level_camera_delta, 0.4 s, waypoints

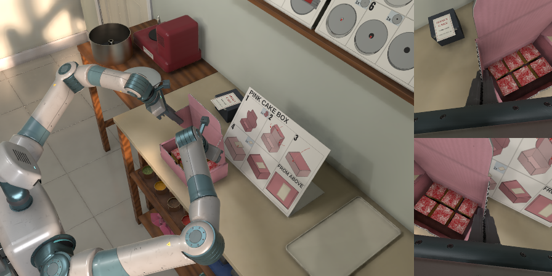R 34 1186 1071, 35 82 45, 82 -4 -57, 2. L -110 1188 1274, 54 82 18, 27 4 -96, 2. Base. Camera 2156, 0 71 70, 100 0 0

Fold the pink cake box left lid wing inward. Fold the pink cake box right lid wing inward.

R482506509511540495498 L503506479500459488498 B500500500
